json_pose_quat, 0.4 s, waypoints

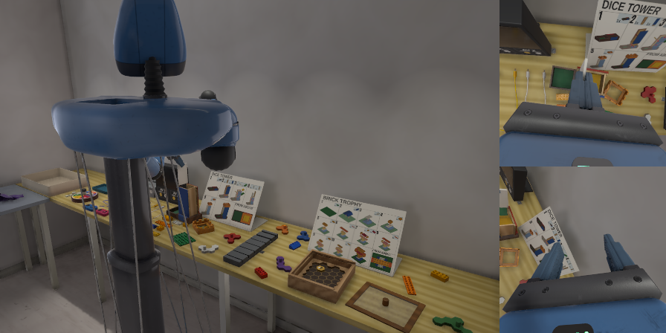R 704 256 635, 74 32 -59, 67 -27 69, 70. L 689 535 351, 52 -9 -85, -17 -98 0, 4. Base. Camera -777 -876 881, 82 51 -26, 53 -85 -1
{"right": {"position": [0.704, 0.256, 0.635], "rotation": [0.138, 0.672, 0.588, 0.429], "gripper": 0.070}, "left": {"position": [0.689, 0.535, 0.351], "rotation": [0.024, 0.958, -0.084, 0.274], "gripper": 0.004}, "base": [0.000, 0.000, 0.000]}

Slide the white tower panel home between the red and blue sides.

{"right": {"position": [0.704, 0.257, 0.635]}, "left": {"position": [0.690, 0.535, 0.335], "rotation": [0.027, 0.957, -0.083, 0.278], "gripper": 0.000}}
